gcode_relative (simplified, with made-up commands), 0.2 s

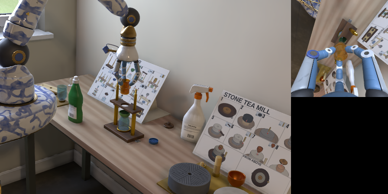R 446 -156 933, -1 0 -100, 100 0 -1, 30, tips 0 -20 146, 22 13 146, -21 12 146. Base. Camera -466 -1227 1441, 64 67 -37, 74 -67 8

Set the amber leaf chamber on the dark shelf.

G91 G1 X9.5 Y3.6 Z-21.4 A-0.3 B-0.2 C0.0 S15.3
